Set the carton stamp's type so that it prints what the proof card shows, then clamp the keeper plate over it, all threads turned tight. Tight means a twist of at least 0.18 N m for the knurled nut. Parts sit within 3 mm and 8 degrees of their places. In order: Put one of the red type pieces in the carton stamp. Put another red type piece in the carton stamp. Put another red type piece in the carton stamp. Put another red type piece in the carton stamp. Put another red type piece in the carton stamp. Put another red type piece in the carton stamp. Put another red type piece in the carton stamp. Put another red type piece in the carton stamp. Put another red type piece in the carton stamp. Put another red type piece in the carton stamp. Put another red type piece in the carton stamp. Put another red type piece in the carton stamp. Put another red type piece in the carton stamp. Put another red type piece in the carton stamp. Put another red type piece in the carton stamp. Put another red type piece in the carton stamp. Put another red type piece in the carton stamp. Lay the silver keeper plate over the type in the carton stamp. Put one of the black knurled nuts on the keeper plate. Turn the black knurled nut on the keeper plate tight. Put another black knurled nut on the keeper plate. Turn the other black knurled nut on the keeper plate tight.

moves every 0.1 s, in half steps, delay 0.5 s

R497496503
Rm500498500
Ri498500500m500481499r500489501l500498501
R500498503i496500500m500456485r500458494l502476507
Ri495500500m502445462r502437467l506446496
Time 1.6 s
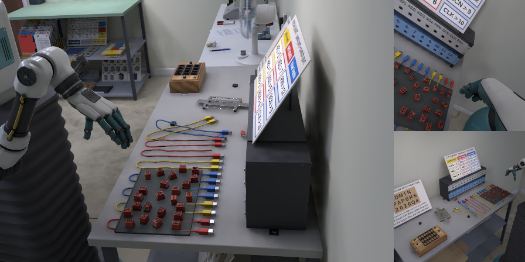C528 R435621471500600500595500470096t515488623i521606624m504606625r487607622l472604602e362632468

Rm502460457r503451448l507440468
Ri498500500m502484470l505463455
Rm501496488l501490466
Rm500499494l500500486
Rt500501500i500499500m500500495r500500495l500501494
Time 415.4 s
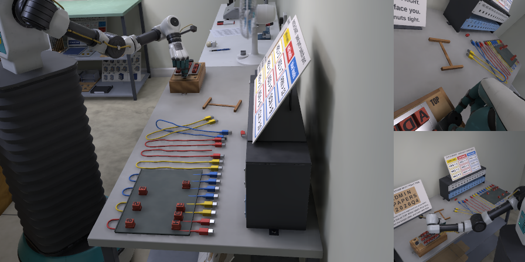C528 R476659682500600500532500405010t515529624i516564625m507545562r490542556l478542551e403615658

R497498500500404500500t500497500
R496498499500392500500m500499505r500499502l500499501
R496498499500390500500m500499506r500499506l501498505
R497496497500390497500m500500506l500498504
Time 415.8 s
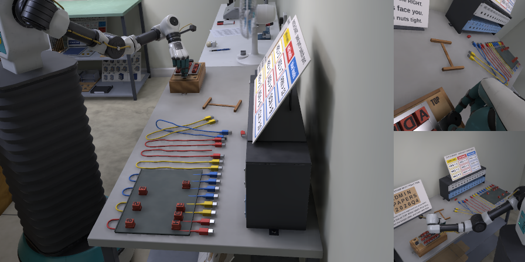C528 R476659682500600500537500407012t515528624i515566626m507545562r490542556l478542551e402616658

R498496499500390497500m500500506l501498504
R497496500501388498500m500500505r500500502l501498503
R497496500500388500500m500499504r500500502
R497498500500388500500t501499500m500500502r500500502l500500502
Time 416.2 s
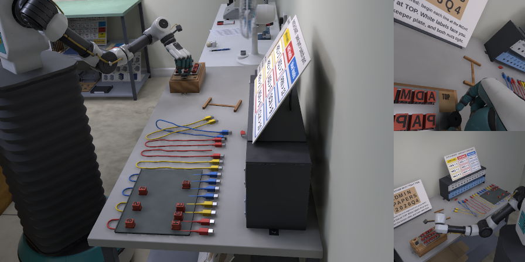C528 R476659682499600500589501454018t515524624i515570625m507544565r490541557l478541552e391633646

R497498500502388501500r500500502
R497496500502388501500r500500502
R497494500502390501500l500501501
R497496500500390503500
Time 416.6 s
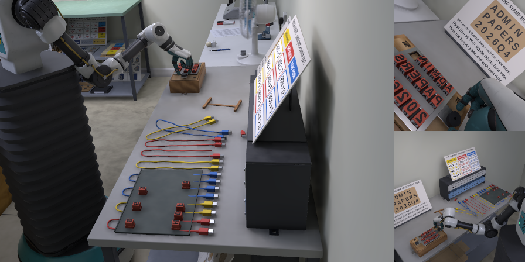C528 R476659682500600500598500520018t515524624i515570625m507544572r490541562l479539557e390639636

R498496499500388503500
R498496499502390501500
R498496499502392501500
R497496500500410503500m499500501
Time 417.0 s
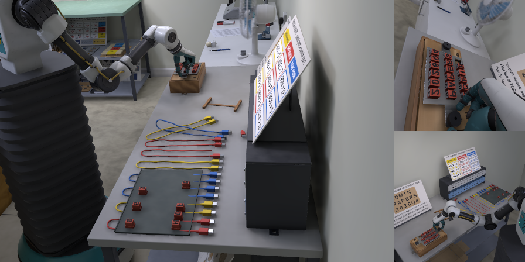C528 R476659682501600499547500588019t515523624i515570625m507544574r490541565l478538559e405636619

R496498502500432503500
R496498499500464500500
hold
R496496499500498500500
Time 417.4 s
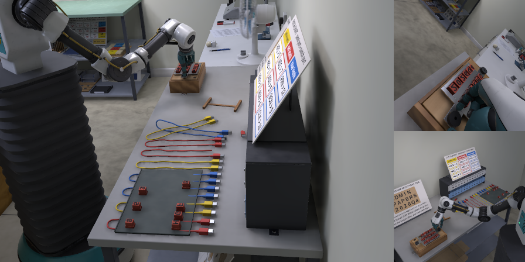C528 R476659682501600499481501598019t515523624i515570625m507544574r490541566l478539559e415627622

R496496499
hold
Rt500504500i500496500
R496498499
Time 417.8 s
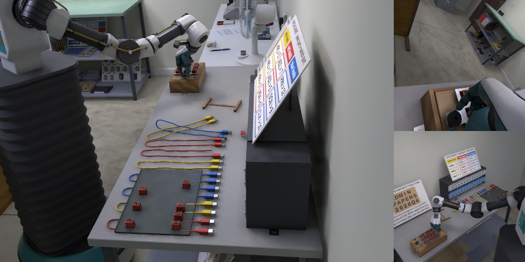C528 R476659683500600500437500578019t515523624i516570625m506544574r490541566l478539559e423614632

Ri499496500
Rt500503500i500495500
R497496497500502500500t500503500i500495500
Ri500499500
R497496500498514499500i500495499
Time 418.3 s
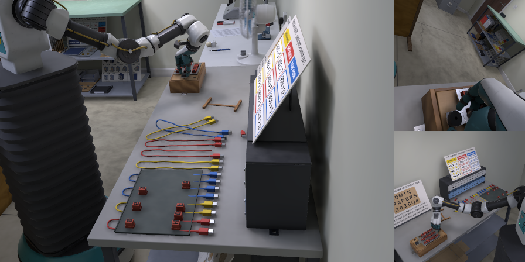C528 R476659682500600500437500577016t516525624i516568625m506544574r490541566l478539559e423614633

R497496500500532500500t500507498i501490497m500500497r500500498l501500498
R498496499500560500500t501512496i502485495r500500497
R497496497500588500500t501513496m500500497l501501497
R497496497500604500500t502514497i502485496m500500497r500500497
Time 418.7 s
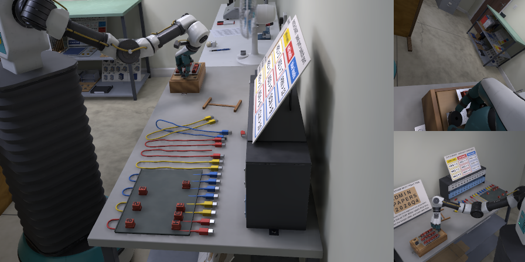C528 R476660682500600500437500578012t515528624i515565626m506544574r490541566l478539559e423615632

R496496499501610498500t502513497m500500497r500500497l501500498
R497496500501610498500m500500497l500500498
R497496500500610500500i502484495m500500497r500500497l500500498
R497496500498610499500
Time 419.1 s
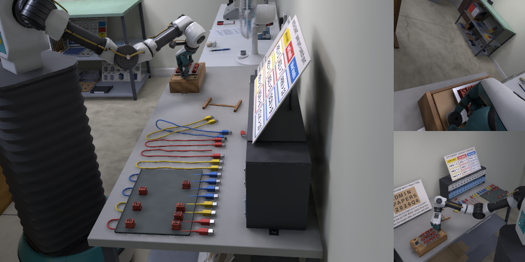C528 R476660682500600500456500590011t515528624i515564625m506544572r490541564l479539558e420621627

R497496500498612499500m500500497r500501497l500501498
R496496499498612499500
R496496499498612499500m500500497r500501498l500501498
R496496499497612500500
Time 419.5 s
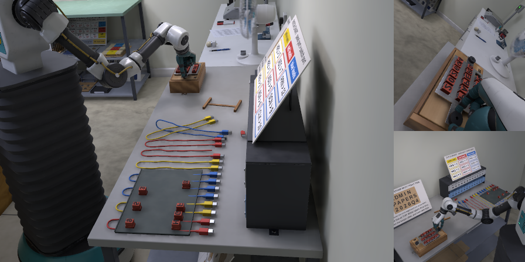C528 R476660682500600500528500596010t515530624i515565626m506544569r490540561l479540555e407634618

R496496499497612500500
R496496499497612500500t500512497m500501499r500501499l500501499
R496496502497612500500
R496496502497612500500
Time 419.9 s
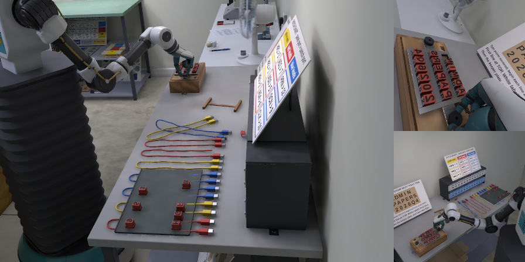C528 R476660682499600501591500541010t516530624i515565626m506544565r490541557l478541552e391640632

R496496499497612500500
R496496499497598500500
R496494499499580502500
R496494499500552500500
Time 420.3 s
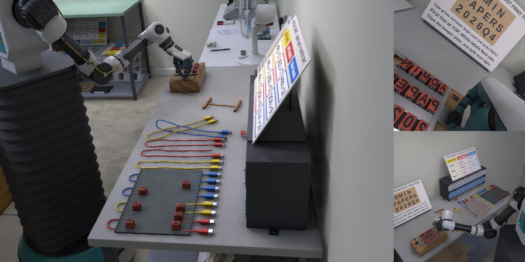C528 R476660682499600502597501474010t517529624i515564626m506544563r490542556l478542551e390635643

R496494499500524500500t499508498i502489497r499501500
Rt498505498i501493498
Ri501492498m500500501r500500501l501499501
Rt499508498i501491498
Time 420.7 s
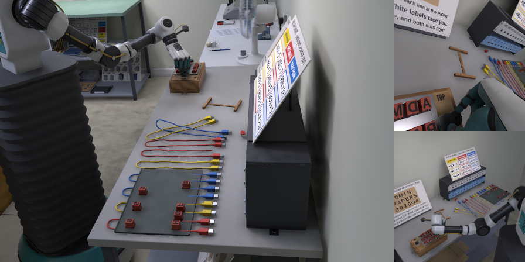C528 R476660682500600500547500412010t516529624i515564626m506545563r490542556l478542551e401618657

Rt499510498i501490497
Rt499508498i501492497r500500499
R496492499t500502499i501497499r500500499
R496490499500496500500t500498500i500501500
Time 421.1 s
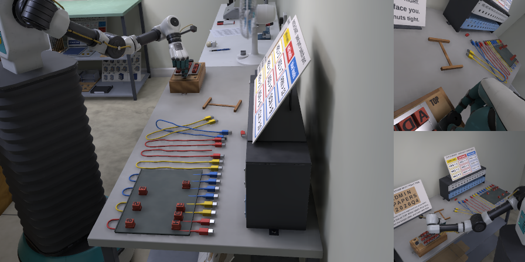C528 R476660682500600500531500405011t516528624i515564626m506545563r490543556l478542551e403615658

R497490500500478500500t500496500i500503500
R497492500500454500500t500495500i500505500
R497498500500426500500t500498500i500505500r500500501
R497498500500402500500t500499500m500499505r500499502l500499504
R497498500501392498500m500498507r500498506l500499503
R496496499501390498500m500499507r500499504
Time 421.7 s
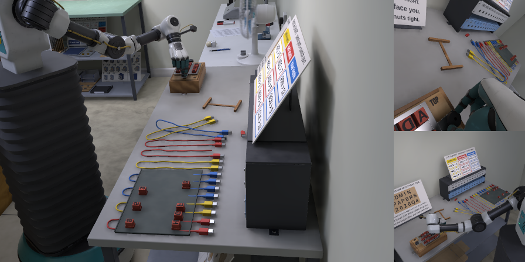C528 R476659682500600500534500406013t516527624i515565625m506545564r490542556l479541552e402617658

R497496497500390497500m500500502l501498503
R498496499498390499500m500500502r500500502l501498503
R499498502500388500500m500500502
R499496502500388500500r500500502l500500502
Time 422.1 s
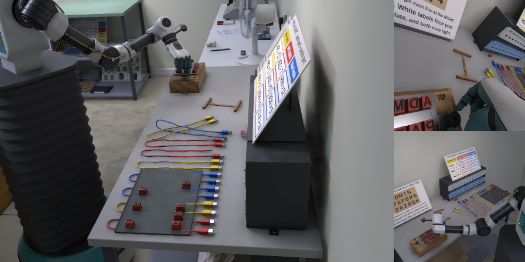C528 R476659682499600500578501438019t516523624i515570625m506544566r490542558l478540554e393631649

R497496500501388498500m500500502r500500502
R497496500502390501500r500500502
R497498500502388501500r500500502l500501501
R497496500502388501500m500501501
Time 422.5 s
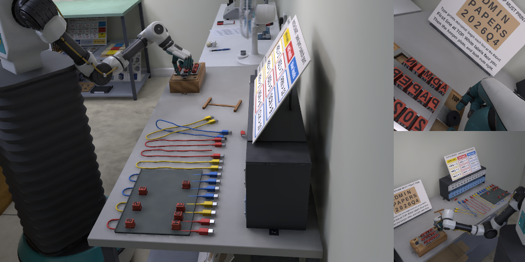C528 R476659682499600499599501510019t516523624i515571625m506543571r490541563l479538557e391639635

R496496499502388501500
R498494499500390503500
R498496499500390503500
R497496500500392503500
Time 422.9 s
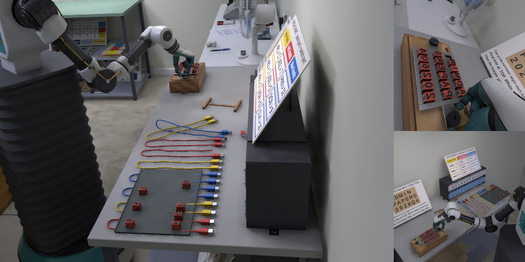C528 R476659682500600499571501571018t516523624i515571625m506543573r490541565l479538559e398639624

R497498500502410501500
R496498502502434501500
R496498499500464500500
R496496499500486500500
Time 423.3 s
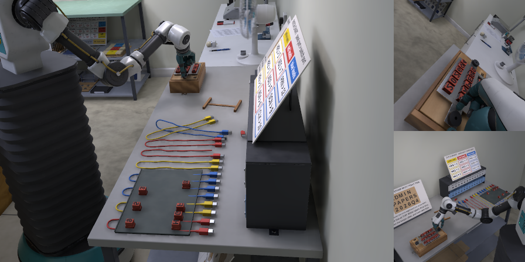C528 R476659682501600499491501600019t516523624i515571625m506544574r490541566l479539559e415627622

hold
hold
hold
R497496500t500504500i500495500
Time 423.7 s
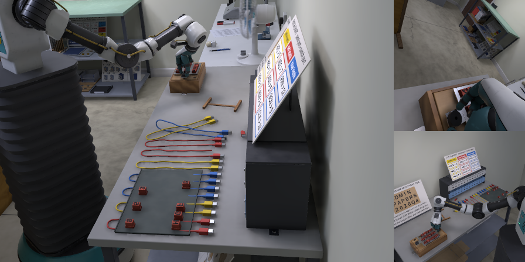C528 R476660682500600500439500579019t516523624i515571625m506544574r490541566l479539559e422615632

hold
Rt499504500i499495500
Rt499503500i500495500
R497496497500502500500t499503500i500494500
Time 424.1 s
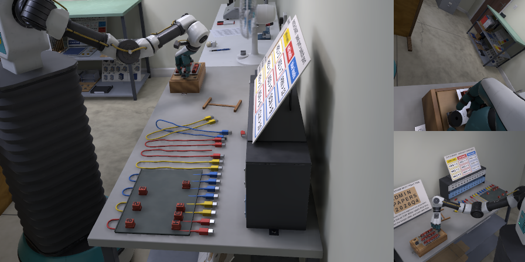C528 R476660682500600500437500577019t516523624i515571625m506544574r490541566l479539559e422615632

R498496499500506500500t500503500i500499499
R498496499500522500500i501494498
R498496499498546499500t501507498i502489497m500500497r500500498l500500498
R497496497498574499500t501512496i502484495r500500497
R497496497500596500500t502513496m500500497l501500497
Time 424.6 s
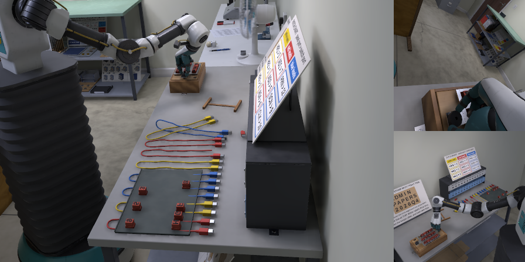C528 R476660682500600500437500577012t515528624i515566626m506544574r490541566l479539559e422614632

R497496497500608500500i502484495m500500497r500500497
R498496499501610498500m500500497r500500497l501501498
R497496500501612498500t503512497m500500497l500500498
R497496500501612498500m500500497r500500497l500500498
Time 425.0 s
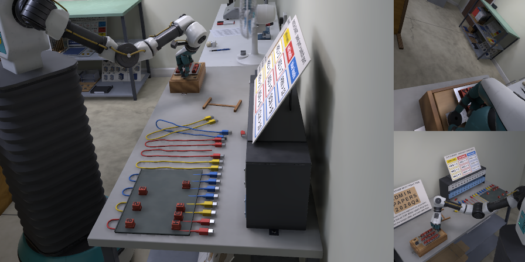C528 R476660682500600500450500587010t514529624i516564625m506544574r490541566l479539559e421619628

R497496500500612500500
R497496497498612499500m500500497r500501497l500501498
R496496499498612499500
R496496499497612500500m500500497r499501498l500501498
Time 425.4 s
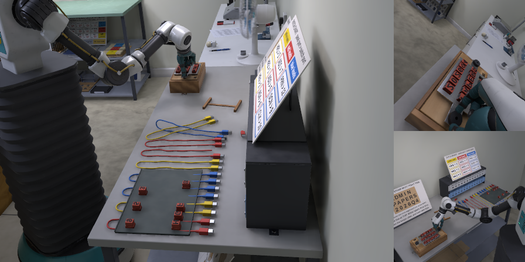C528 R476660682500600500527500596009t514530624i515564625m506544569r490541561l479540555e406635618

R497496500497612500500
R496496499497612500500
R496496499497610500500m500501499r500501499l500501499
R497496500497612500500
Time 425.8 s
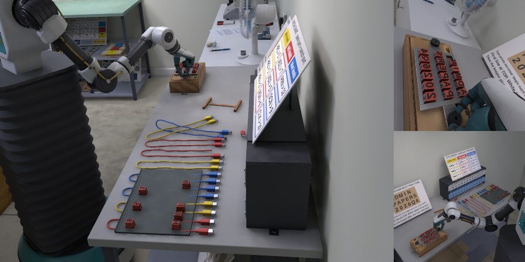C528 R476660682499600501582500557009t515530624i515564625m507544566r491541559l479540553e395640626

R496496502497612500500
R497496500497608500500
R496496499498588499500
R496494499500566500500
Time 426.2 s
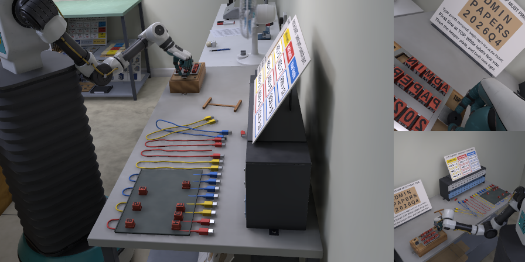C528 R476660682499600501596501474009t516530624i515563625m507544563r490542557l478541551e391634645

R496494499500538500500
hold
hold
hold
